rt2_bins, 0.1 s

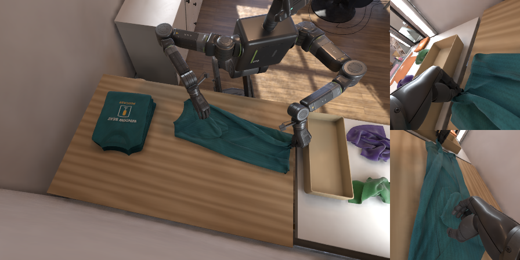R 272 -385 64, 3 1 -100, 92 39 3, 35, tips 15 22 125, 21 72 126, 4 71 125, -12 72 122, -27 74 109. L 571 37 52, 0 0 -100, -94 -35 0, 0, tips 12 -48 123, 22 -47 125, 1 -51 127, -13 -47 122, -28 -49 110. Base. Camera 805 -544 1070, -39 8 -92, 22 97 -1

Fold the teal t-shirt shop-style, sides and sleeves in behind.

0 127 128 123 128 127 127 163 128 128 128 128 128 128 128 128 128 128 128 128 128 128 128 128 128 128 128 128 128 255 128 128 128 128 128 128 128 128 128 128 128 128 128 128 128 128 128 128
